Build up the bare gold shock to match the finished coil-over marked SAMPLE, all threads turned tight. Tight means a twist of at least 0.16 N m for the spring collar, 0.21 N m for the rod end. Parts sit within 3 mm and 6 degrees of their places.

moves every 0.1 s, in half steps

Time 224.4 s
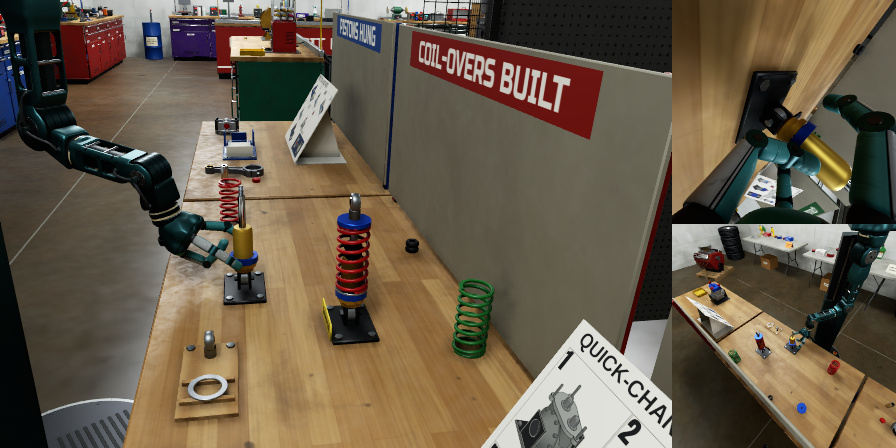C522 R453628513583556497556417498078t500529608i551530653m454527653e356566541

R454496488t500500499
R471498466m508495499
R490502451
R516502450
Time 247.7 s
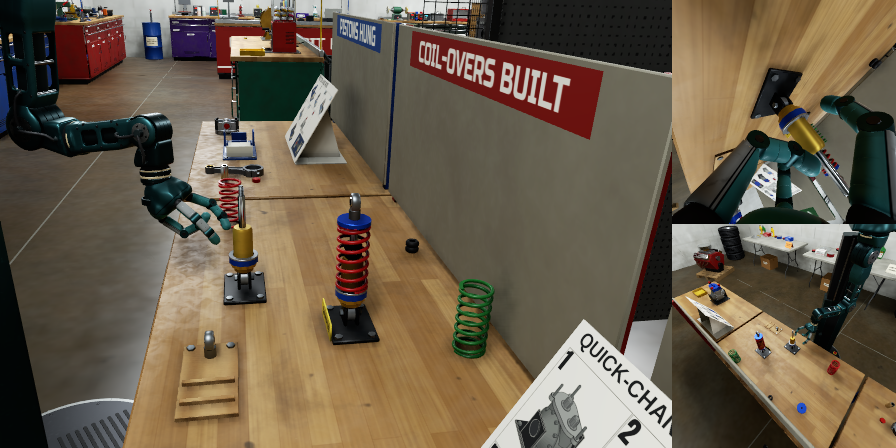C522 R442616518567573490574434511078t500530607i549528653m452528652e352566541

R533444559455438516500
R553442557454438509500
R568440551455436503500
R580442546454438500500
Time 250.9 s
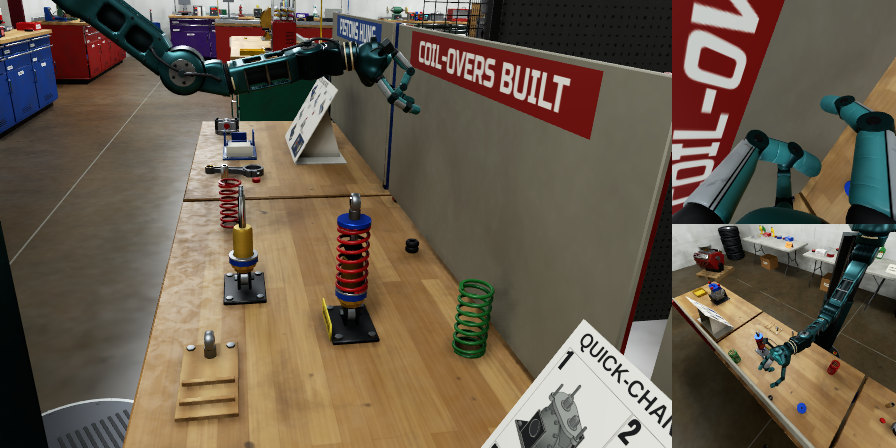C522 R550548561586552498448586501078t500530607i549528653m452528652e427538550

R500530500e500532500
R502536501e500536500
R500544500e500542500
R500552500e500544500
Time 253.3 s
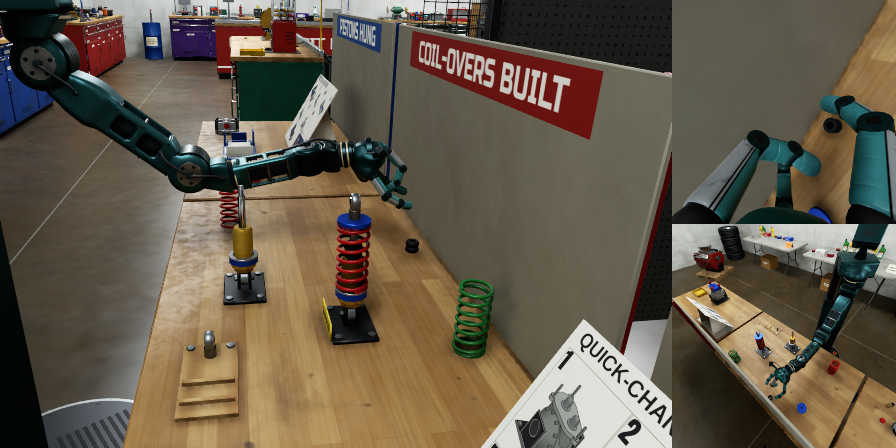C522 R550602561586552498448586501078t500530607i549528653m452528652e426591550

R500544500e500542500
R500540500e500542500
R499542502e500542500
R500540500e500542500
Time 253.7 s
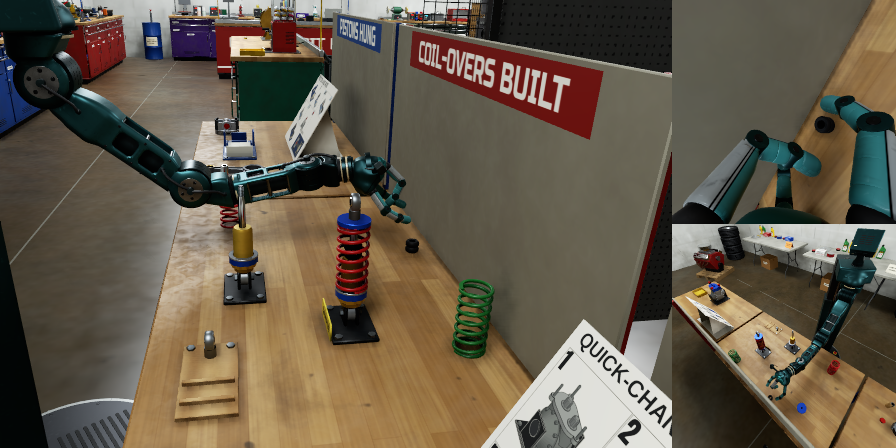C522 R550611561586552498448586501078t500530607i549528653m452528652e426599550

R500542500e500542500
R500540500e500542500
R500536500e500540500
R500530500e502540501
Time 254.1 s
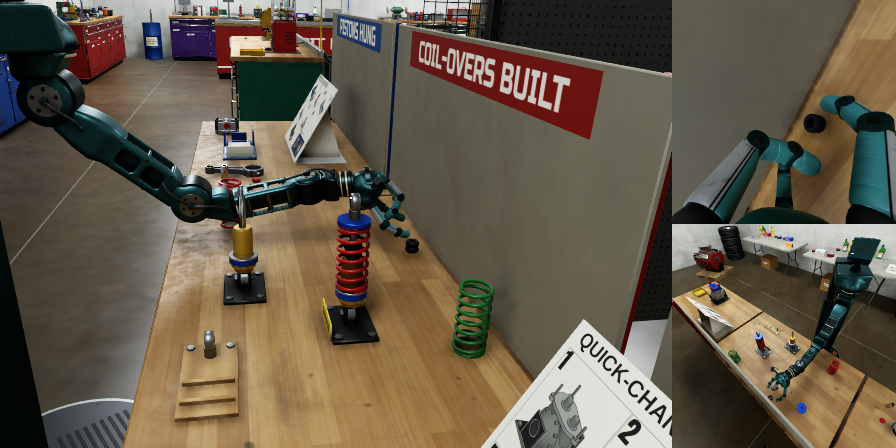C522 R550619561586552498448586501078t500530607i549528653m452528652e426608550

R500520500e502530501
R500512500e500516500
R500502500
hold
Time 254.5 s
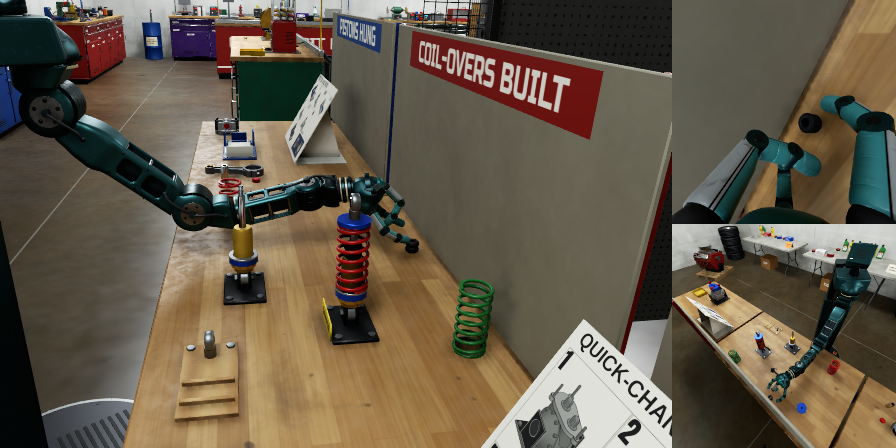C522 R550622561586552498448586501078t500530607i549528653m452528652e427612550

hold
hold
Ri493496500m507496500
Ri487492500m513493500
Ri487493500m512493500
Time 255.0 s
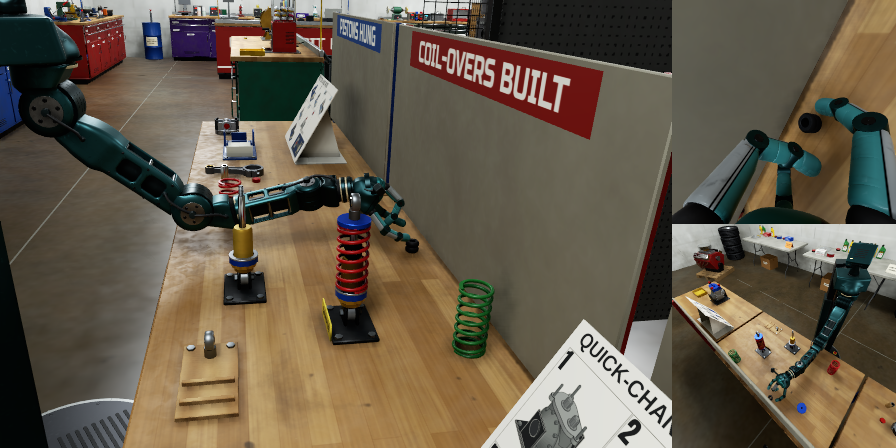C522 R550622561586552498448586501066t500530607i540523653m460523652e427612550

Ri490494500m509495500
Ri495497500m505497500
hold
hold
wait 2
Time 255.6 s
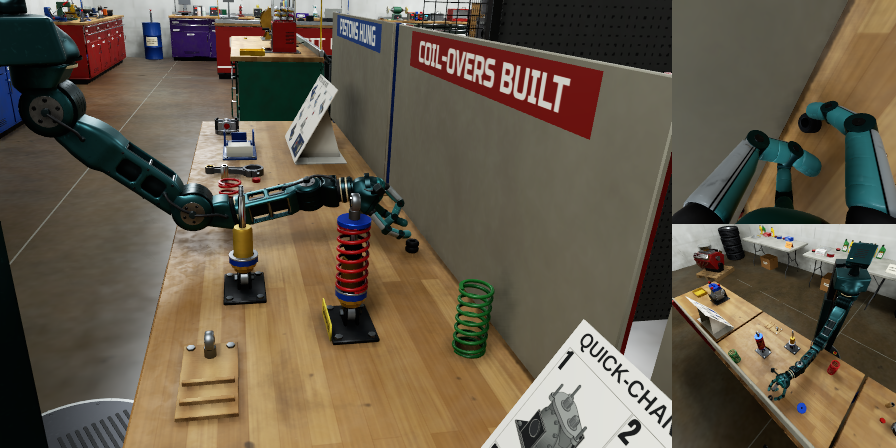C522 R550622561586552498448586501055t500530607i534519653m466520652e427612550

R503516499
R508530498
R511538497
R510536499
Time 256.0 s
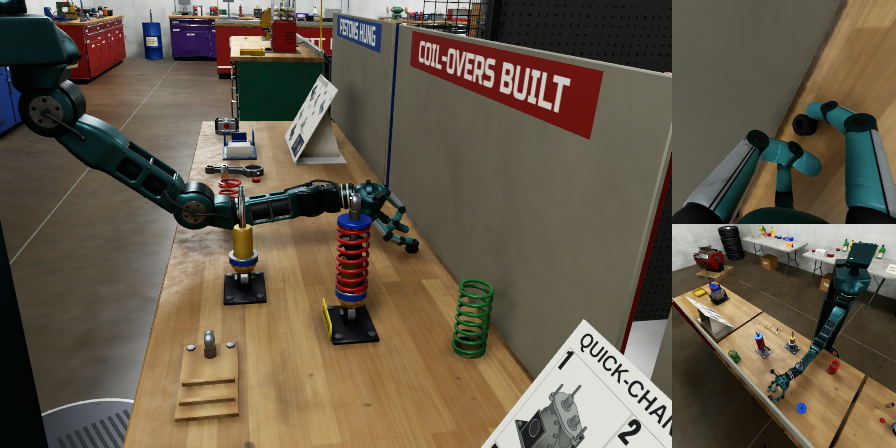C522 R551627561586552498448586501055t500530607i534519653m466519652e428611550

R510536499
R509532500
R506524501
R504514502
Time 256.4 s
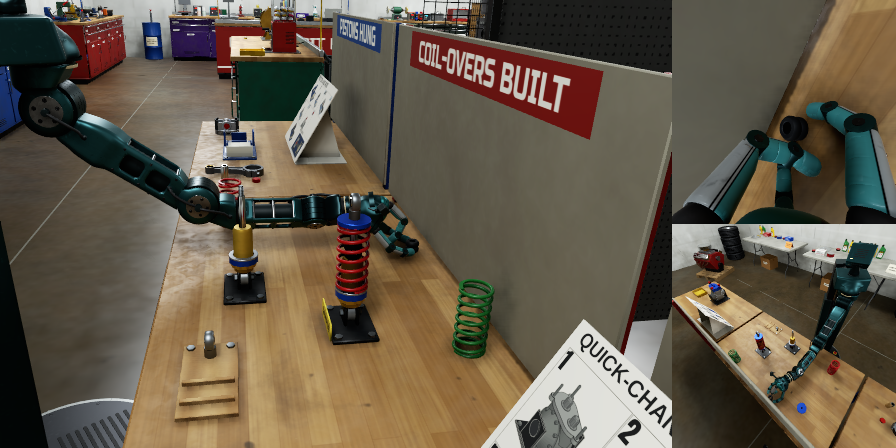C522 R553633561586552498448586501055t500530607i534519653m466519652e430608550

hold
hold
hold
hold
Ri493496500m507496500
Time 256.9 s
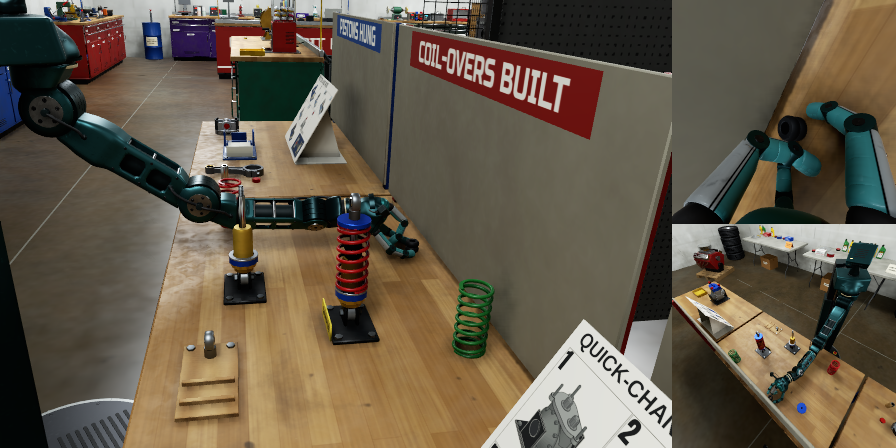C522 R553634561586552498448586501055t500530607i534519653m466519652e431607550

Ri496497502m504497502
Ri496497502m504497502
Ri495497502m505497502
hold
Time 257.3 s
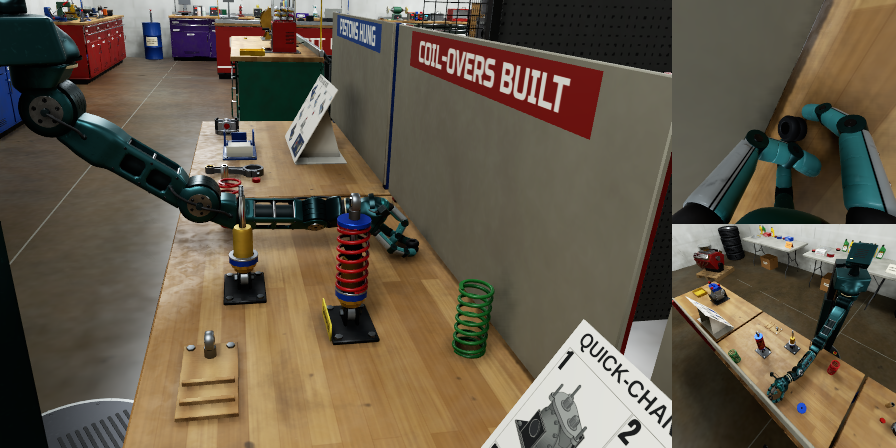C522 R553634561586552498448586501047t500530607i528516655m472516655e431607550

Ri494497501m505497501
Ri493496500m506497500
Ri493496499m507496500
Ri492495498m507496499
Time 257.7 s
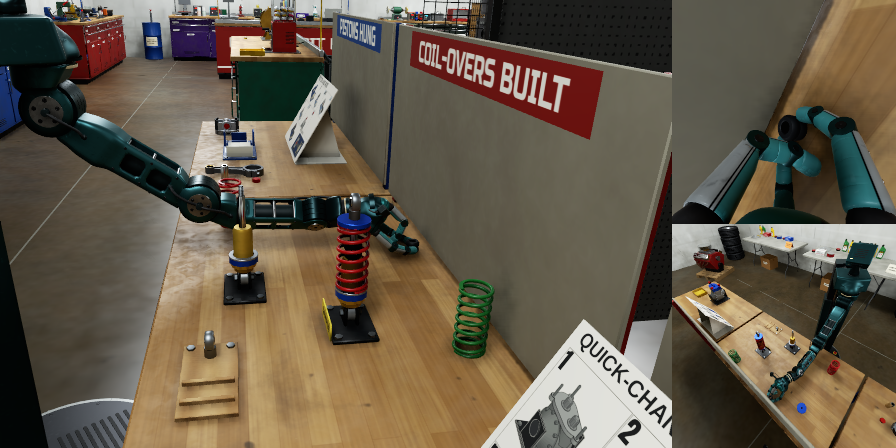C522 R553634561586552498448586501038t500530607i522513656m477513656e431607550

Ri491495497m508495498
Rm509495498
hold
Rm509495497
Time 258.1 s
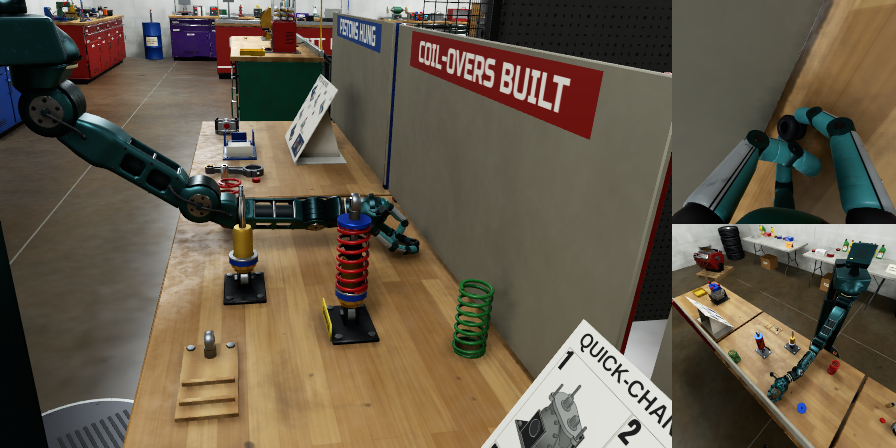C522 R553634561586552498448586501036t500530607i521512655m478513657e431607550

R500492500e500492500
R500478500e500476500
R500460500e500462500
R500446500e498458499
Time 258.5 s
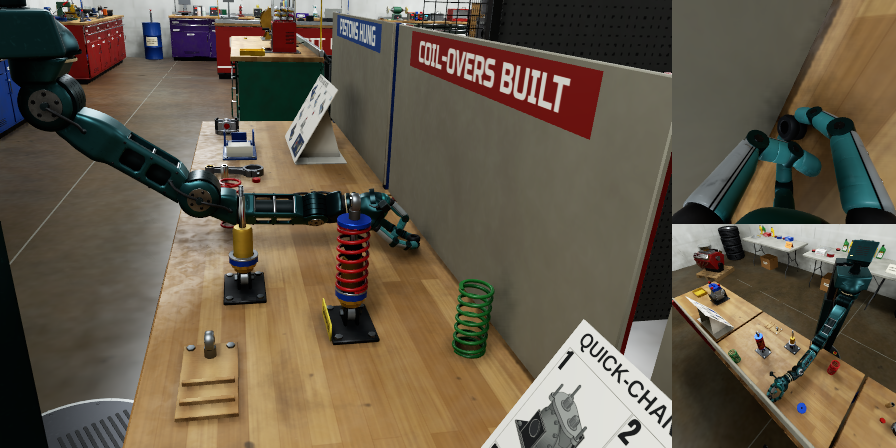C522 R553630561586552498448586501036t500530607i521512655m478513656e431603550

R499444502e496460500
R499452502e498460499
R500456500e498460499
R500460500e498460499
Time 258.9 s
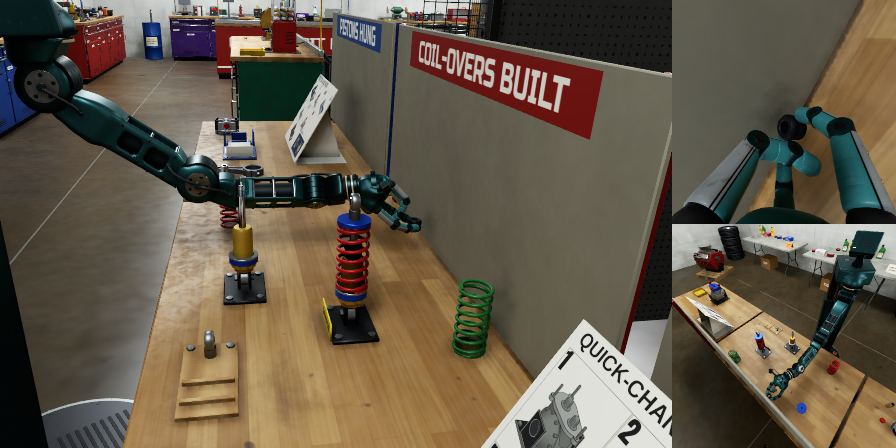C522 R553619561586552498448586501036t500530607i521512655m478513656e430594550

R498462499e498460499
R498460499e500458500
R500462500e500456500
R500472500e503454499
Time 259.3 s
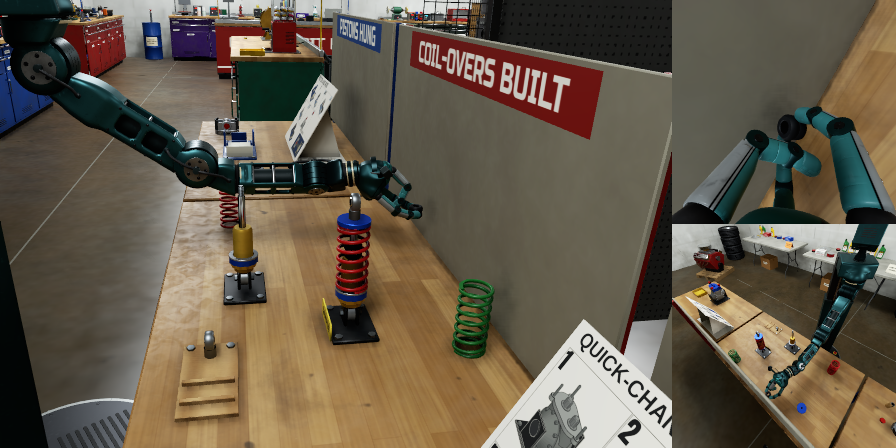C522 R553611561586552498448586501036t500530607i521512655m478513656e430586550

hold
hold
hold
hold
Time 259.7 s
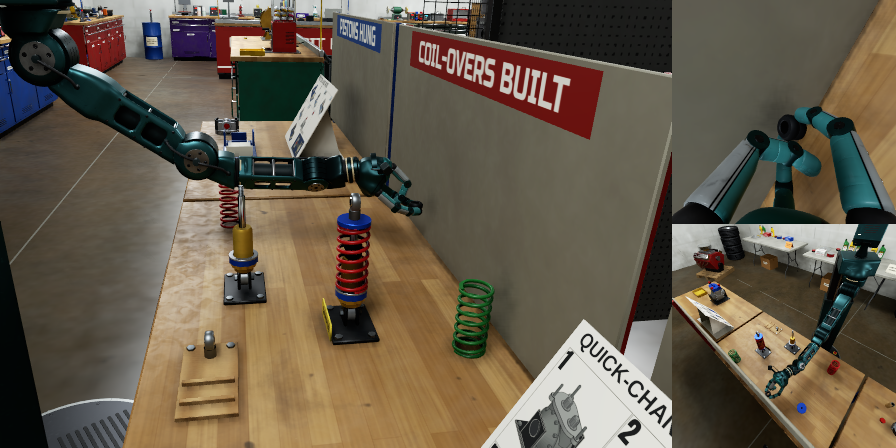C522 R553610561586552498448586501036t500530607i521512655m478513656e431582550

hold
R482490490506506494500
R462484477510514490500
R441480465513520489500
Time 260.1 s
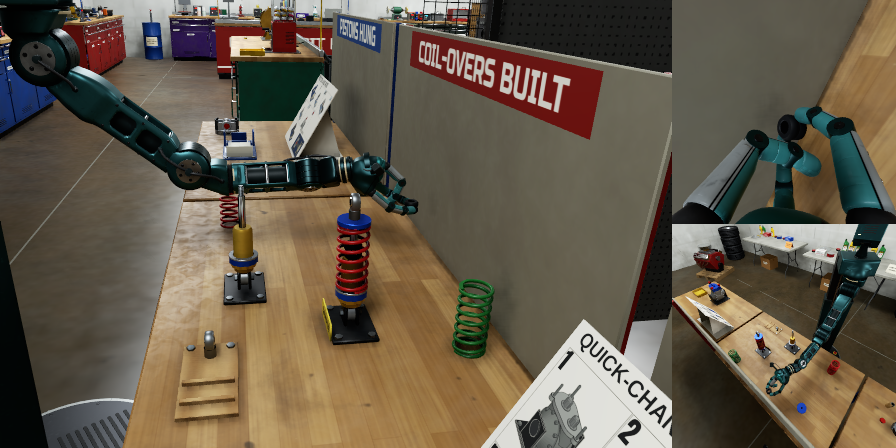C522 R548608558588548496452588508036t500530607i521512655m478513656e426588550

R429472459516526488500
R414466453519530490500
R404460447522532494500
R395454442523532499500
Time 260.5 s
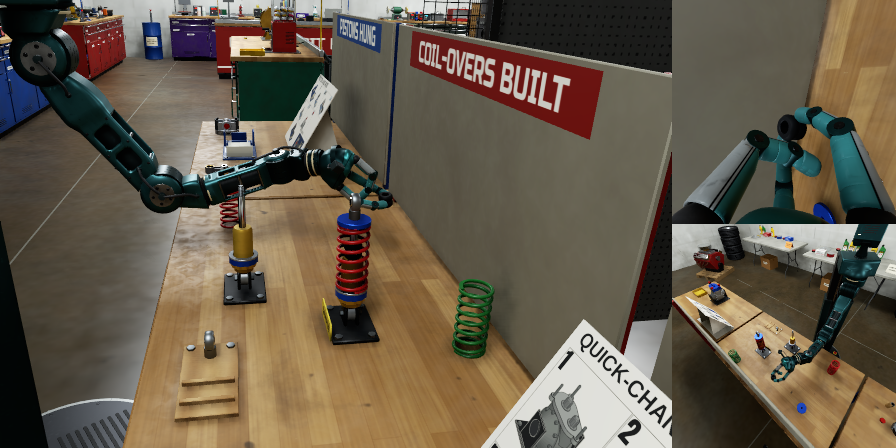C522 R531600547588544484461587529036t500530607i521512655m478513656e411601548

R391450440520534504500
R390448439518534510500
R389446441513534514500
R389446441507534516500
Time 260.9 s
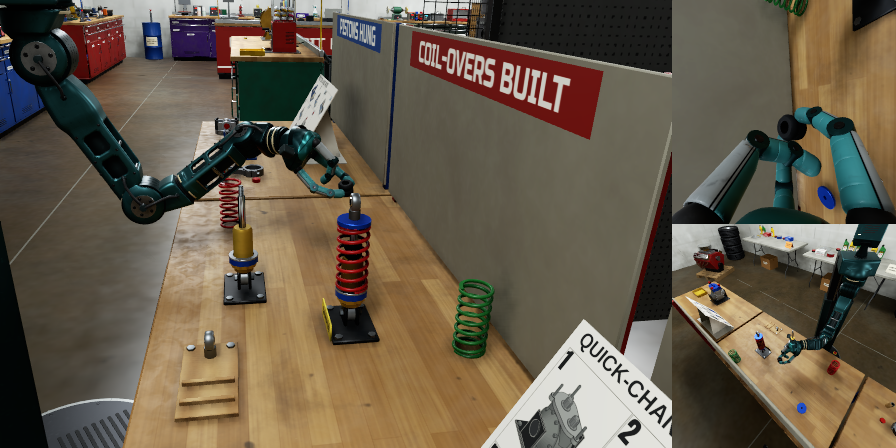C522 R508589534580553470464580548036t500530607i521512655m478513656e401607547

R390446442503534515500
R389444444499534515500
R388446443494536515500
R388450443488536514500
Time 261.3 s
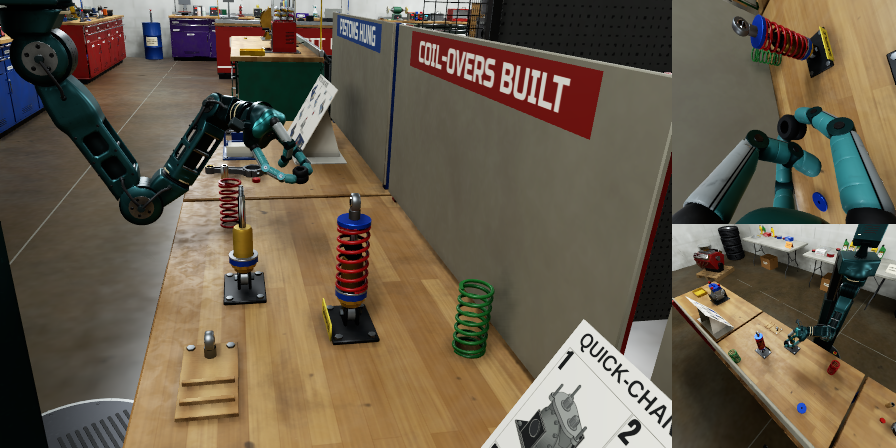C522 R484579522565559453468578554036t500530607i521512655m478513656e399608548

R388452443482536513500
R395464447477536513500
R406478451475536512500
R431496464479528509500
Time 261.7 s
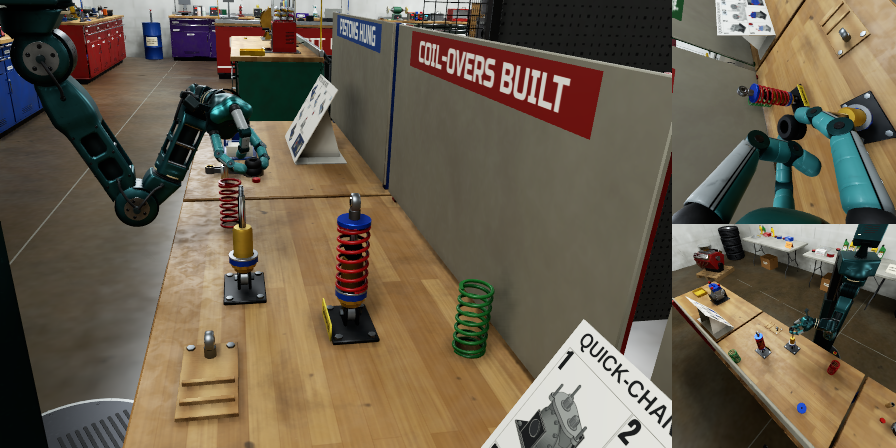C522 R463572511547554431474584548036t500530607i521512655m478513656e396609548

R460512481485518506500
R486518492492510502500
R497516496495506502500
hold
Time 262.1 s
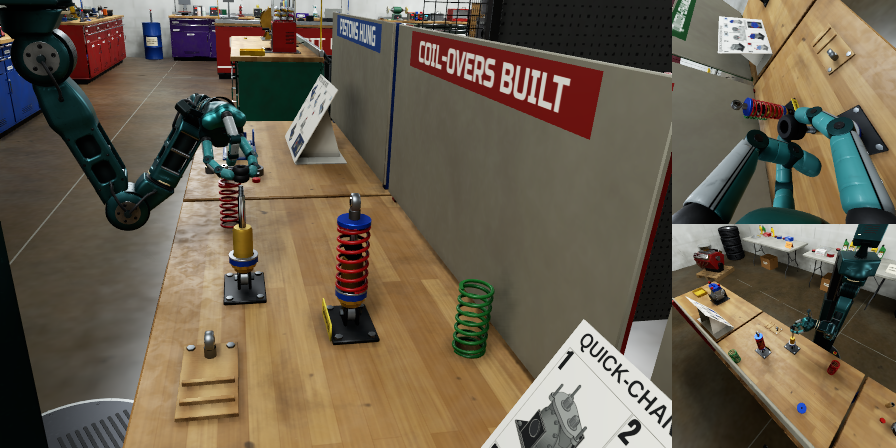C522 R460576509542551425475586545036t500530607i521512655m478513656e391611547

R500502500
hold
hold
R498514499503500499500
R498530499
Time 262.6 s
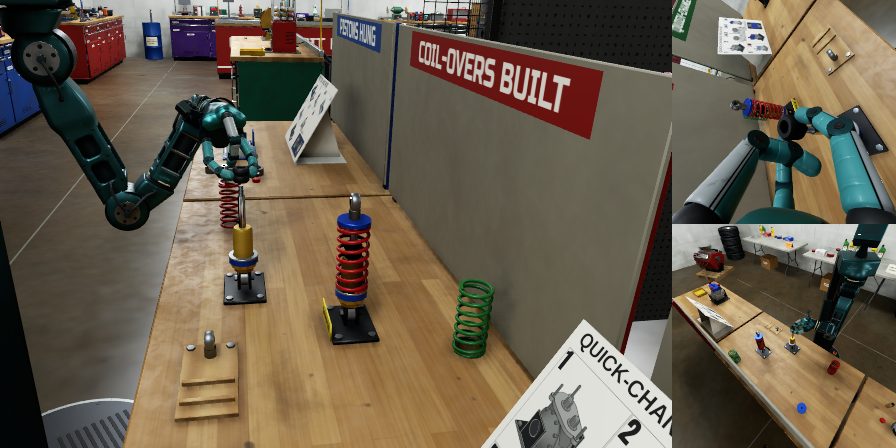C522 R460576509542552425475586545036t500530607i521512655m478513656e390612547

R497544501
R497548501
R500552500
R500552500
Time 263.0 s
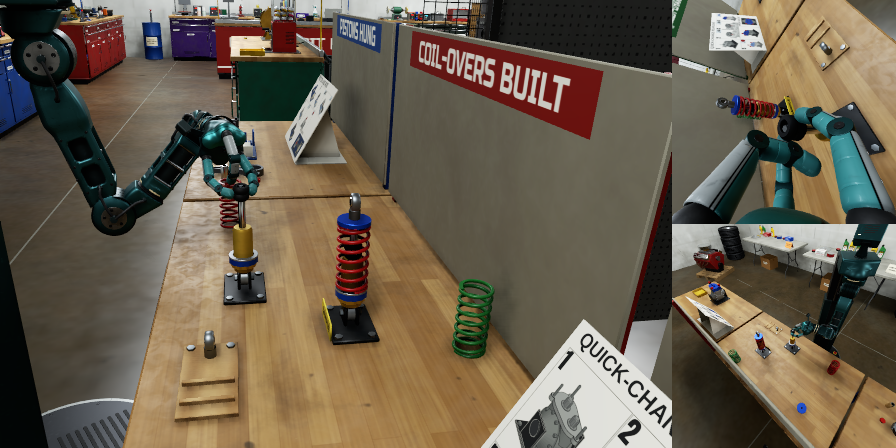C522 R460586509542552426475586546036t500530607i521512655m478513656e383614545

R498552499
R499550497
R499542497
R499532497
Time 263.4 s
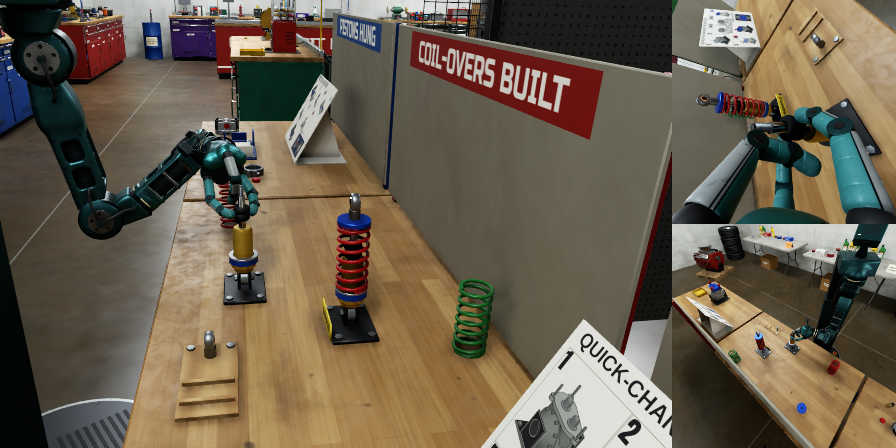C522 R460596509542552426475586546036t500530607i520512655m478513656e377615543

R501522498
R501512498
R501506498
hold
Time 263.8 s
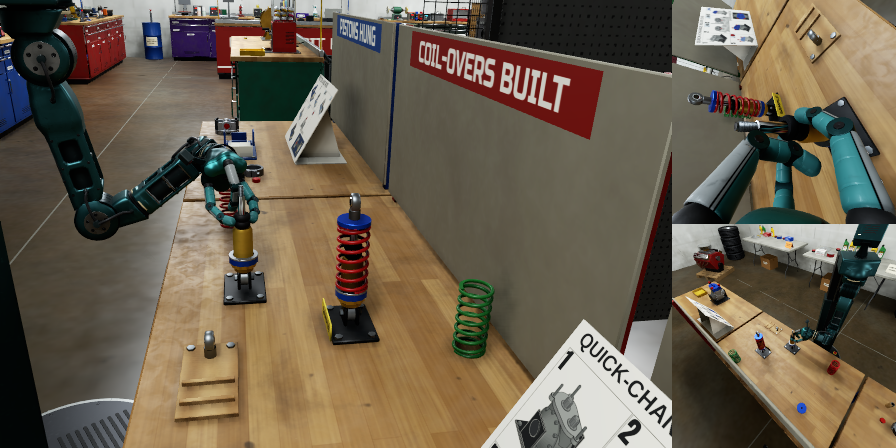C522 R460599509542552426475585546036t500530607i520512655m478513656e376616542

hold
Ri506504500m493504500
Ri505503499m494503500
Rm494503500
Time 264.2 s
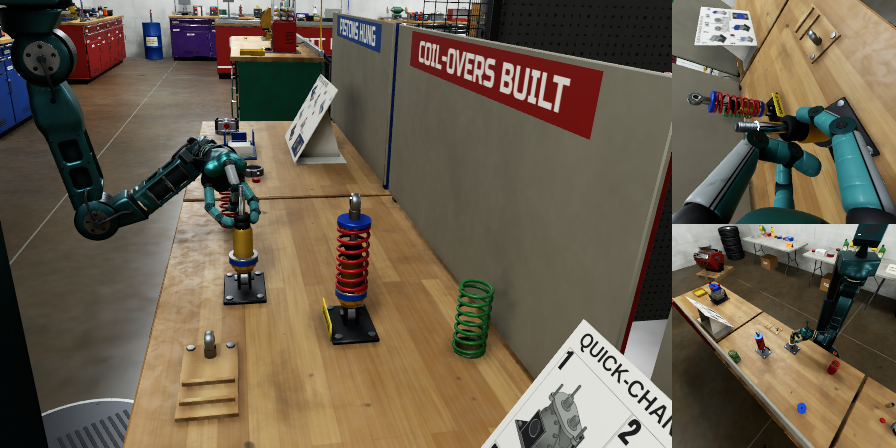C522 R460599509542552426475585546041t500530607i523514655m475515656e376616542

R500500500i505503499m495503499
Ri505503499m495503499
Ri505503499m495503499
Ri505503499m496503499
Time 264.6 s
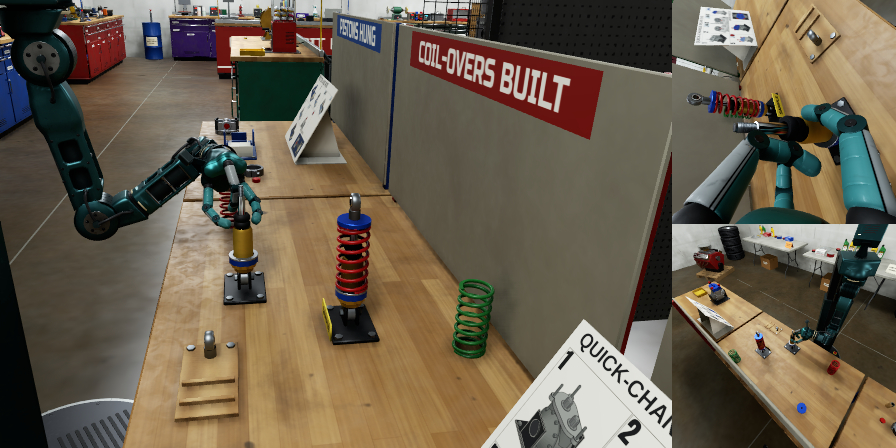C522 R460599509542552426475585546049t500530607i529517654m469518655e376616542

Ri506503499m496503498
Ri505503499m496502498
Rm498501499
Rm499500499
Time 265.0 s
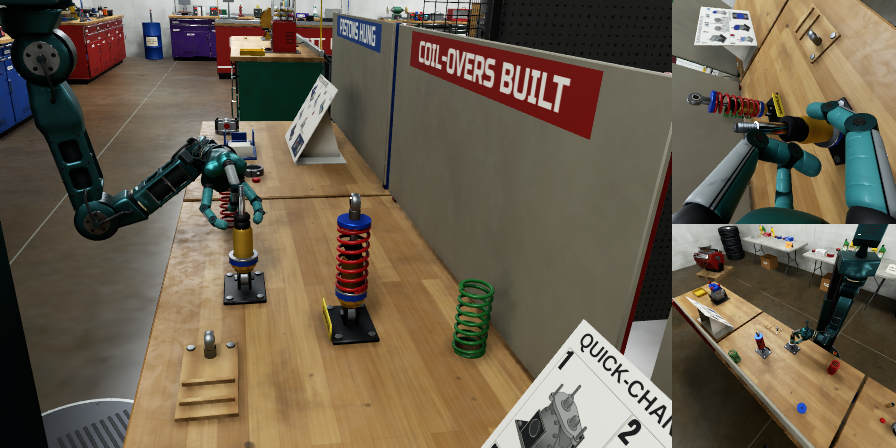C522 R460599509542552426475585546057t500530607i535520652m465520653e376616542

hold
R498498504
R488486521
R479474539
R475470546
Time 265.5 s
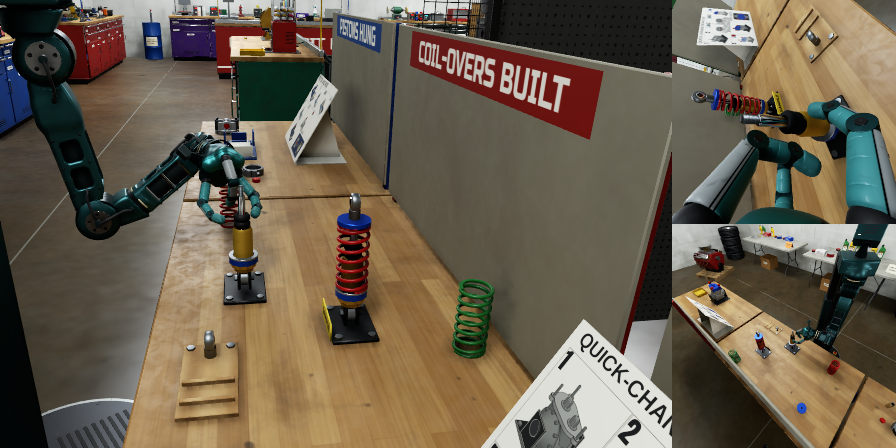C522 R458597513542552426475586546057t500530607i535520652m465520653e376615543

R479476539
R487486523
hold
hold
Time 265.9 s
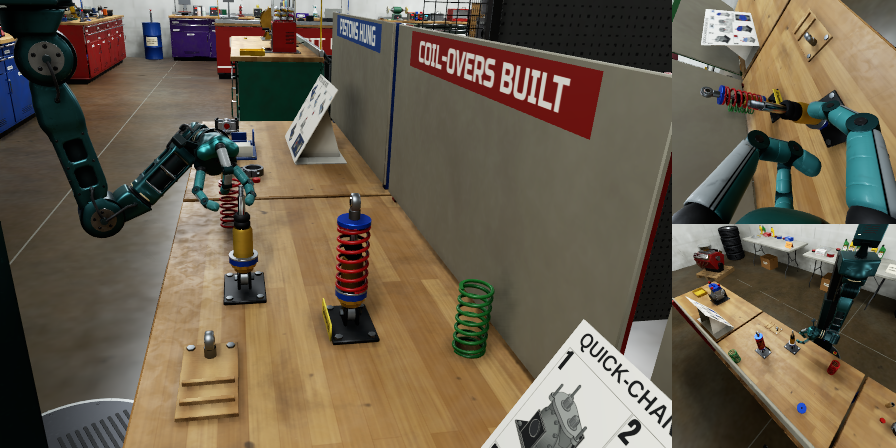C522 R455593518542552426475586546057t500530607i535520652m465520653e377615545

hold
R497500519508494502500t500472533i491495500m509495500
R493502542515488506500t500438544i495497500m505497500
R489502569525478509500t500435538i502501500m498501500
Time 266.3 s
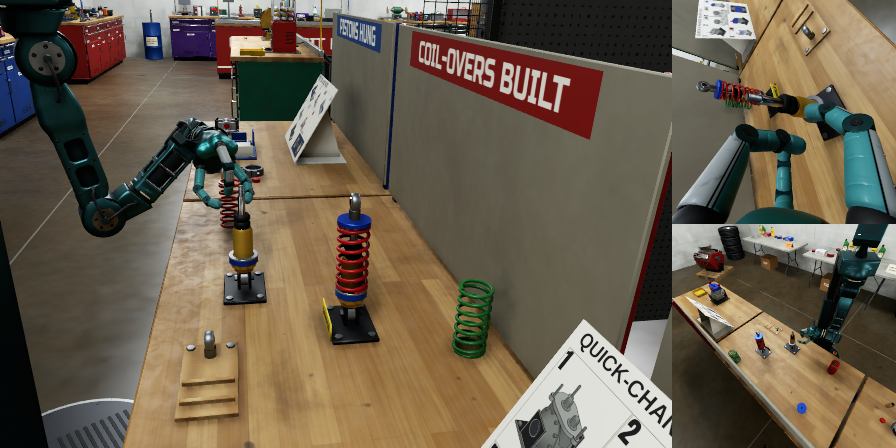C522 R454594522544556430472583549033t500505637i530517653m470517653e377615546

R488504589532470513500t500453516i510506500m490506500
R482504607537462516500t500471503i514508500m486508500
R480504619535458515500t500481500i514508500m486508500
R478506623532454513500
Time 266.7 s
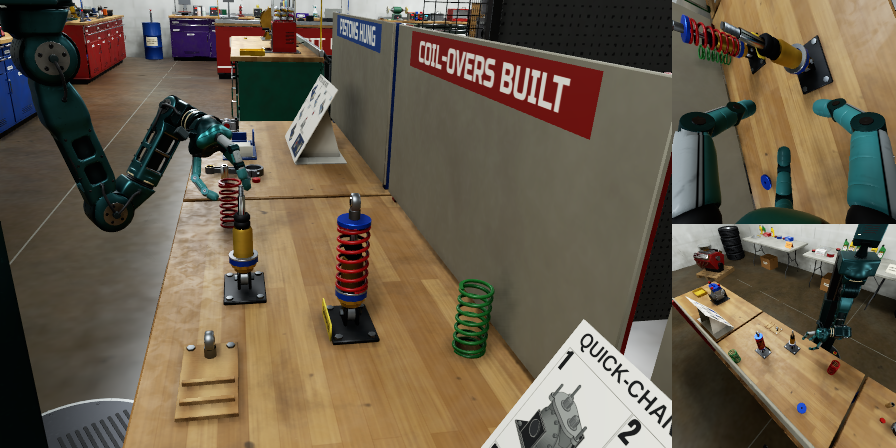C522 R451595544552574457451567557082t500451653i543525653m457525653e379614551

R477506624525452512500t500494500
R477504624518450510500
R475504625510450508500
R474504622500448504500t500499500
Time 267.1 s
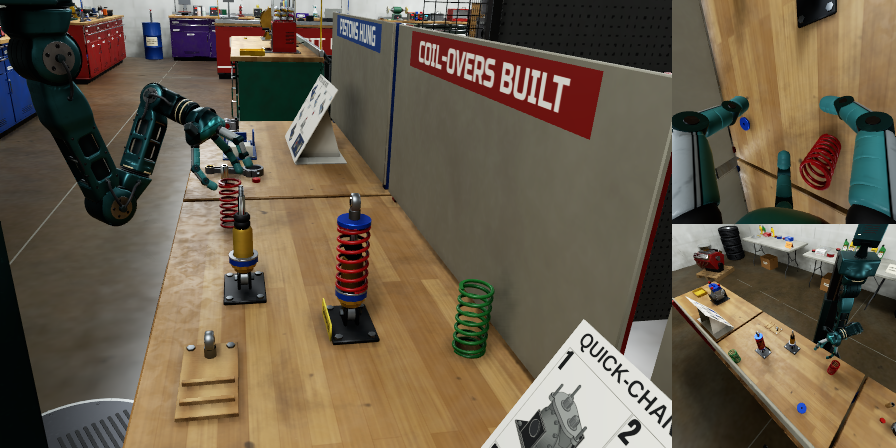C522 R446596570556582486429556543094t500445653i548528653m452528653e378613557

R473506620492448502500
R476508601486454501500
R480508578485462499500
R488510551488472498500
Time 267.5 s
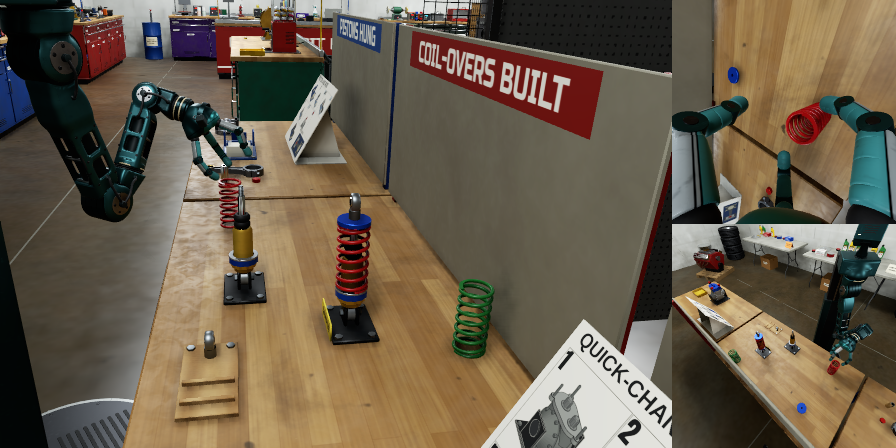C522 R440597592558582497419558513094t500445652i548528653m452528653e375613560

R494510527491480500500
R499508513494488499500
R502506505496492500500
hold
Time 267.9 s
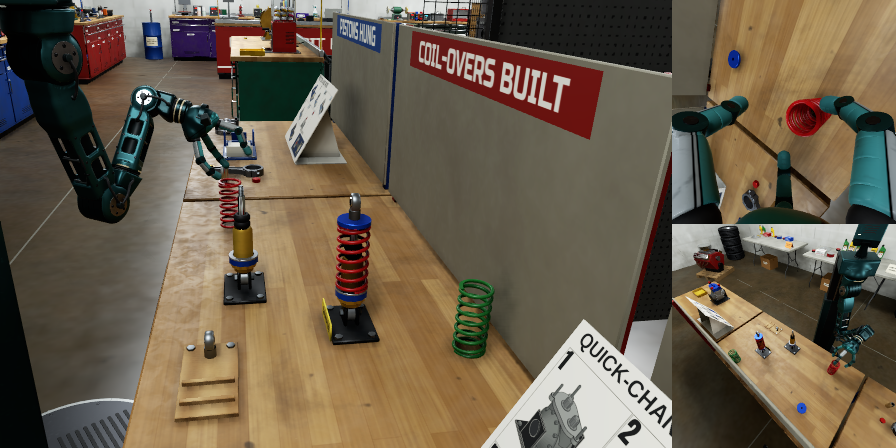C522 R440599596559581499419559502094t500445652i548528653m452528653e373613559

R500500500
hold
hold
R503520495
R507542492
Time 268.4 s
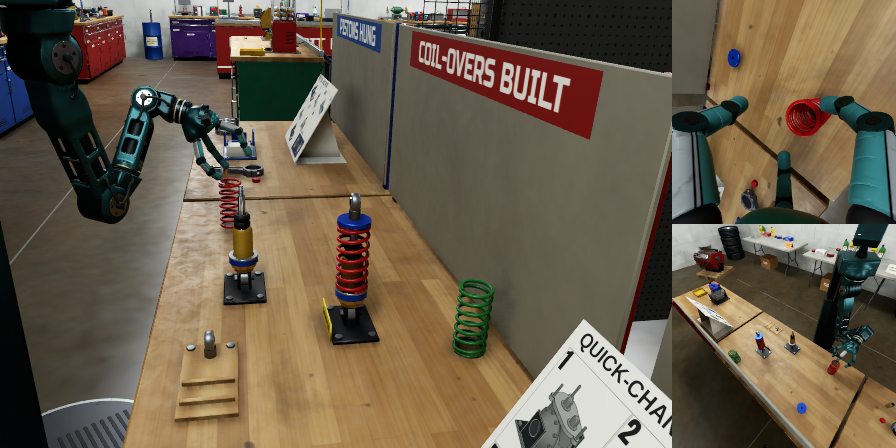C522 R440600596559581499419559501094t500445652i548528653m452528653e373614558

R509558491
R512558495
R511548497
R507536499501500498500
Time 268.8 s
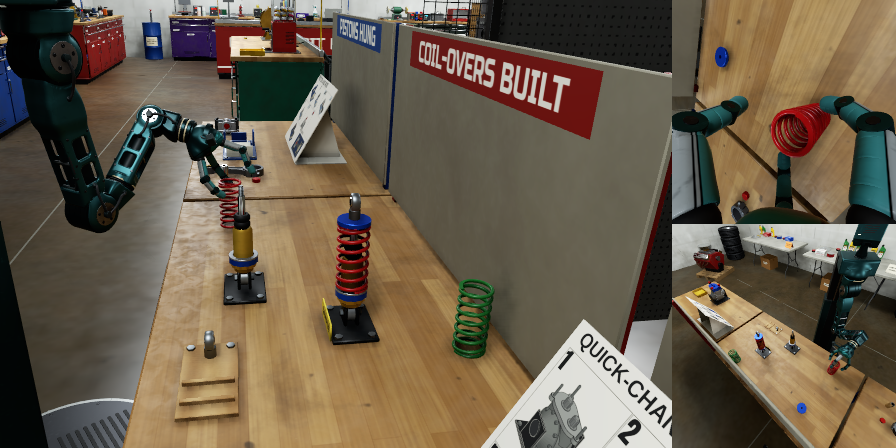C522 R442612595558581499419558501094t500445652i548528653m452528653e369616550

R504522500
R503514499
hold
hold
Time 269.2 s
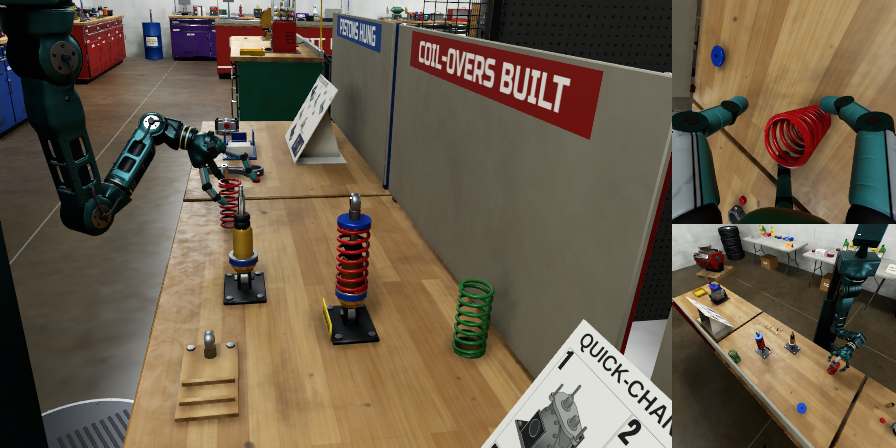C522 R443615595559581499419559502094t500445652i548528653m452528653e368616547

hold
Ri488493500m512493500
Ri490494501m511494501
Ri490494501m510494501
Ri491495500m510495500
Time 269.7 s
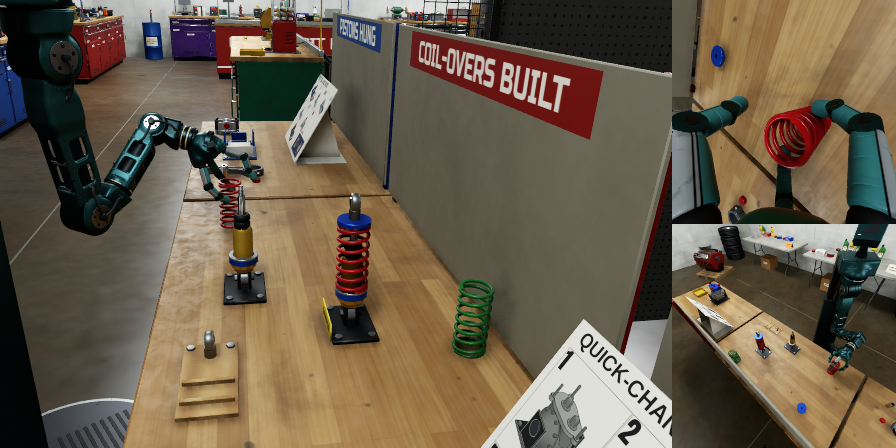C522 R443615595559581499419559502079t500445652i538522653m462522654e368616547

Ri490494500m510494500
Ri490494500m511494499
Ri491495499m511494498
Ri489494498m512493497
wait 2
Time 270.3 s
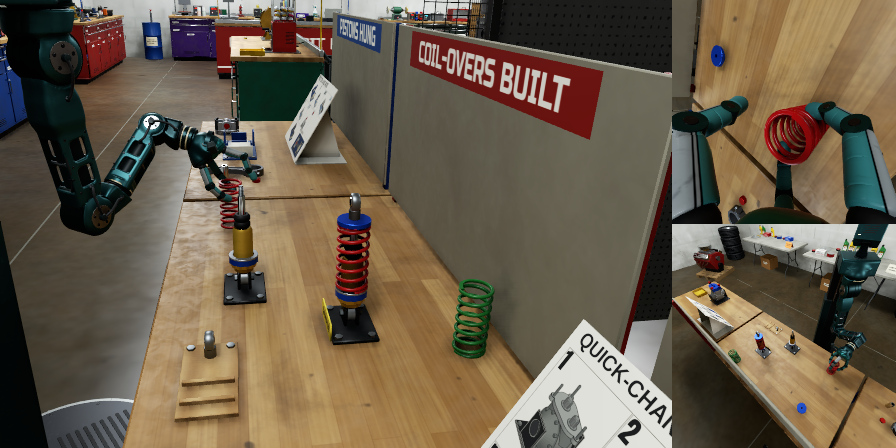C522 R443615595559581499419559502070t500445652i533519654m468519654e368616547

R500474496502506501500
R504448489506512501500
R511420467512526502500m508496499
R516406442519540503500
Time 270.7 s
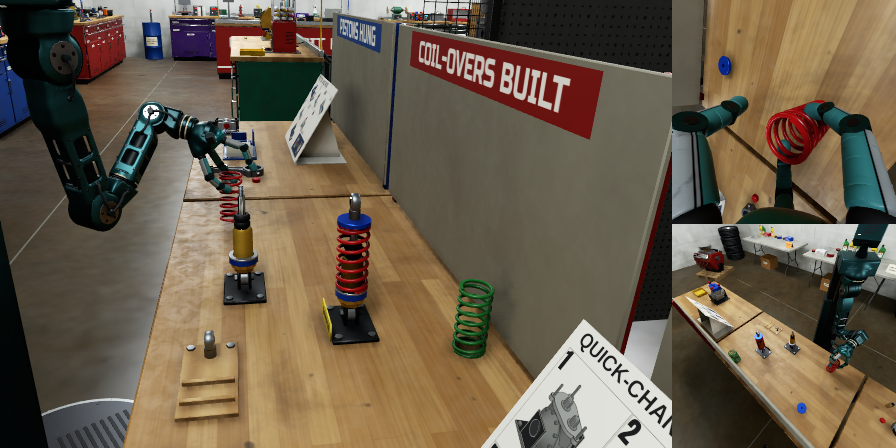C522 R444606591558581497419558512068t500445652i531518655m470518654e372615553

R521400420520552504500
R525404404521556503500
R527410396520558502500
R528416392518560501500
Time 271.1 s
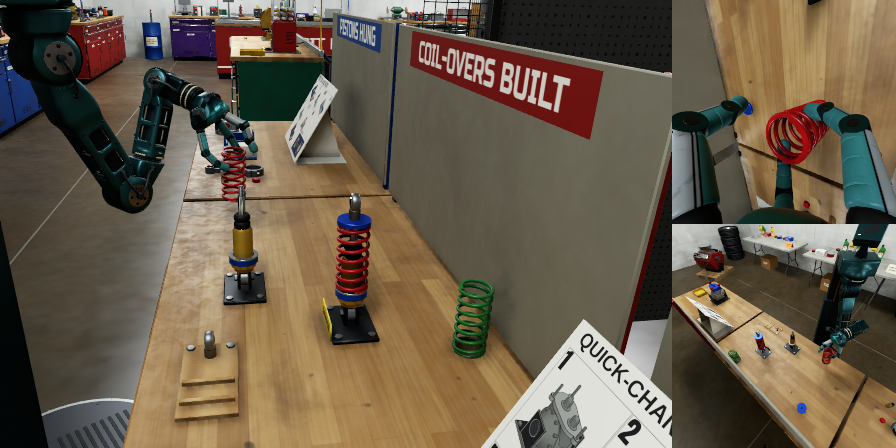C522 R449587573554584489430552549068t500445652i531518655m470518655e388608567

R528418387515560501500
R526422386511560501500
R526422386504558500500
R524424385500558500500
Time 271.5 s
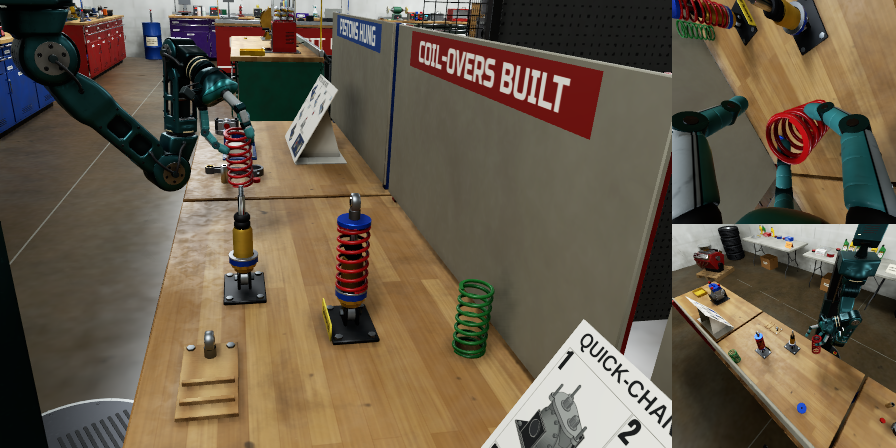C522 R454571550546586475456546577068t500445652i531518655m470518655e410595571

R523426383496558503500
R524428381493556505500
R523432380485554510500
R520442381481552517500
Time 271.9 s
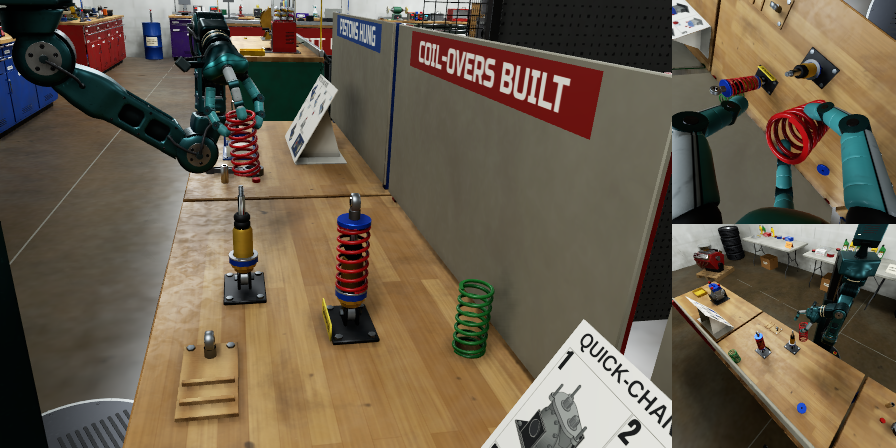C522 R459557525528585456487549586068t500445652i531518655m470518655e429581561

R516472392480546523500
R513506409483540527500
R508546448489524519500
R503568481
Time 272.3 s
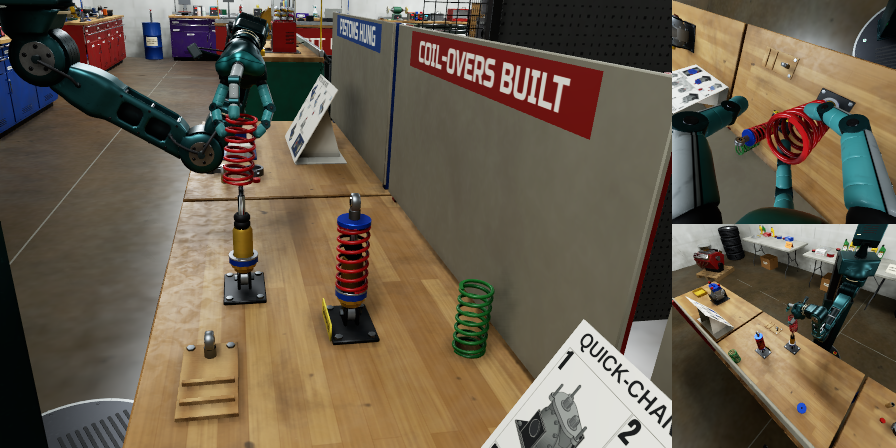C522 R461557506499582442502558582068t500445652i531518655m470518655e433579549

R499566502
R495546504
R498526504500500500500
R500514500
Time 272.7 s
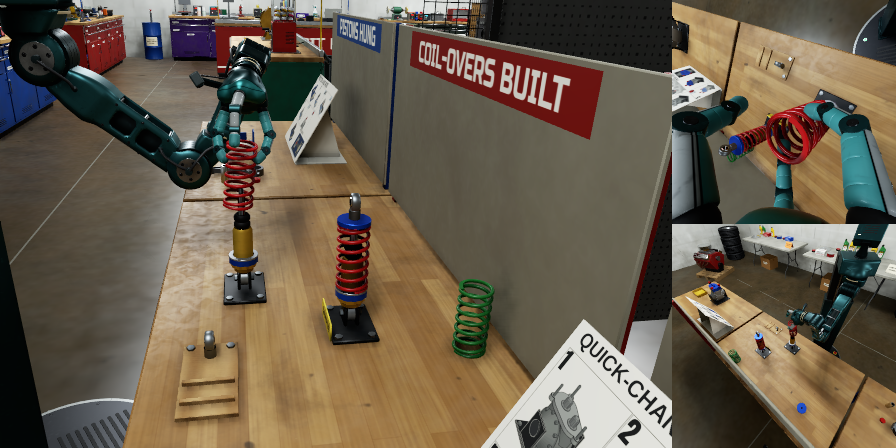C522 R461568506499581442502558581068t500445652i531518655m470518655e427587548

hold
hold
hold
hold
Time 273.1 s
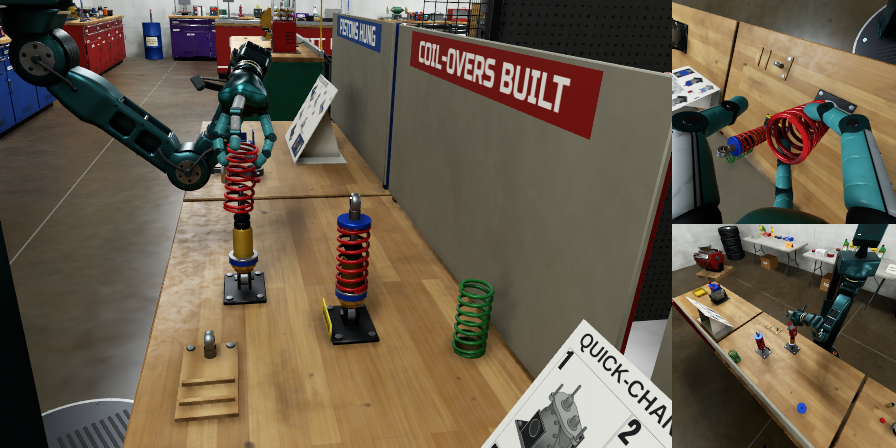C522 R461569506499581442502558581068t500445652i531518655m470518655e427588548

hold
R495514502499500490500
R489532503499500481500
R489546503498500483500
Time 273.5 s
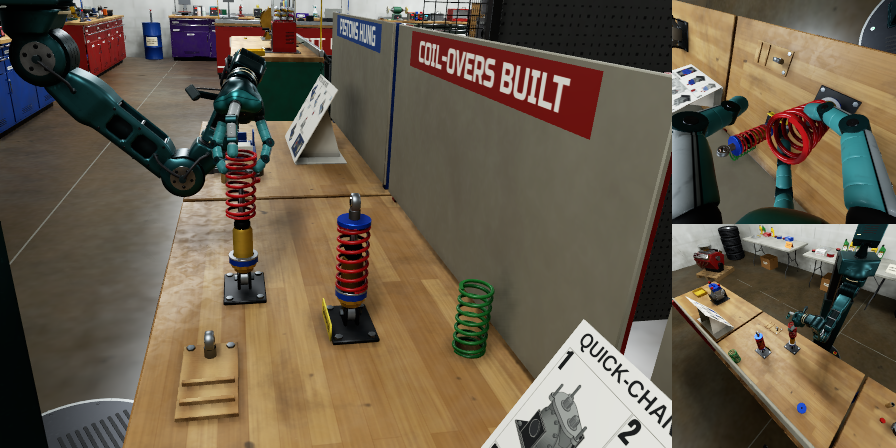C522 R460573506506581441506558581068t500445652i531518655m470518655e423591548

R494548503499500490500
R499550502
R500552500
R500552500
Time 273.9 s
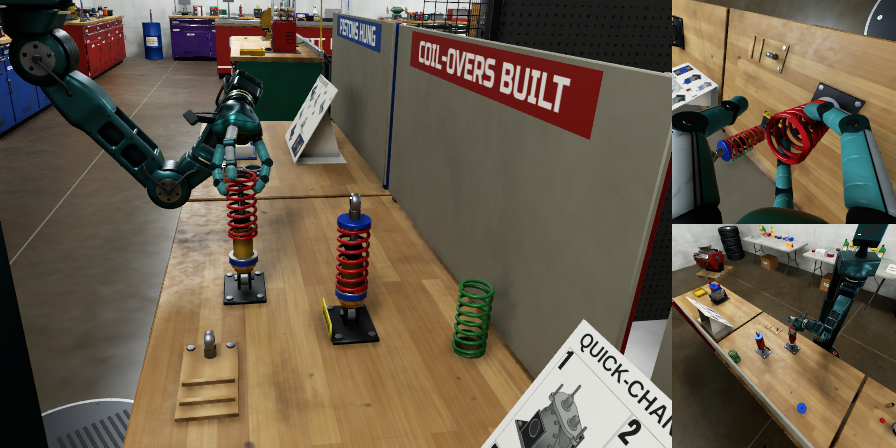C522 R460584506508580441508559581068t500445652i531518655m470518655e416598547

R497550501
R499540502
R499532502
R499520502
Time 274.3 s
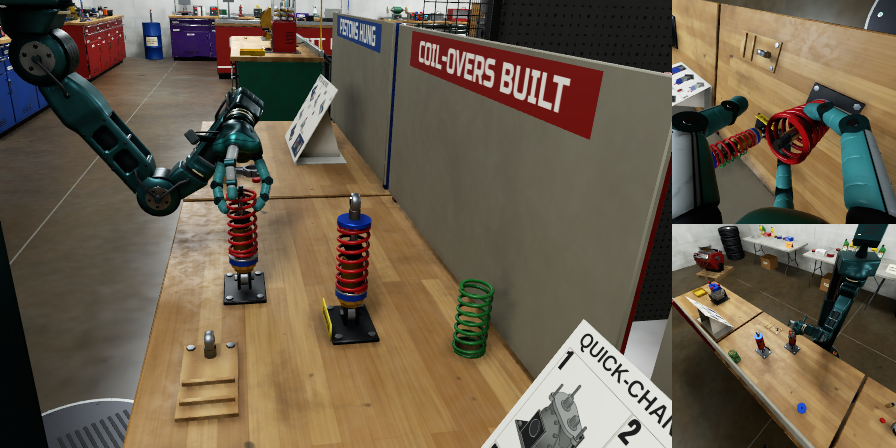C522 R460593506508580441508559581068t500445652i531518655m470518655e410602546

R500510500
R500502500
hold
hold
Ri513507501m487507501
